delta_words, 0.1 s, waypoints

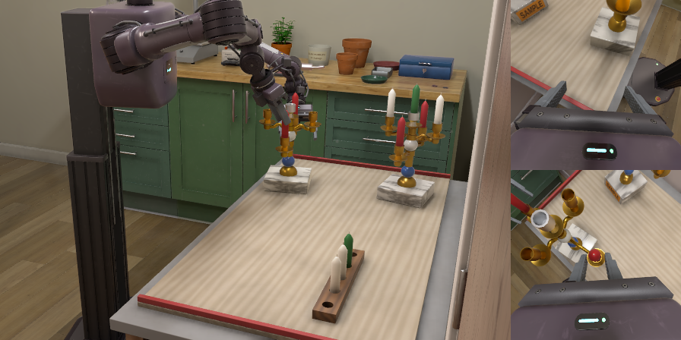R 85 460 1698, 44 87 23, 47 0 -88, 33. L 161 622 2054, 3 72 -69, -100 0 -4, 110. Base. Camera 729, 0 34 94, 100 -1 0

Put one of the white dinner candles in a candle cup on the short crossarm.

R left 20 up 5 near 15 tipaway 0 L right 0 tipaway 0 B500500500
